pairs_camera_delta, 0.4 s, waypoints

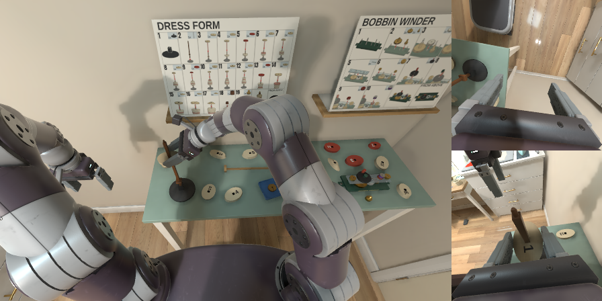R -196 19 671, -80 44 41, -9 -77 64, 57. L -427 114 621, 0 63 77, -100 3 -3, 94. Base. Camera 783, 0 -63 -78

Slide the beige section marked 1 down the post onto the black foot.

R: position x=+1 y=+56 z=+67 rotation rx=+0.1 ry=+0.1 rz=+0.1 grip=-4 | L: position x=+0 y=+0 z=+0 rotation rx=+0.0 ry=+0.0 rz=+0.0 | base forward=+0 left=+0 turn_left=+0.0
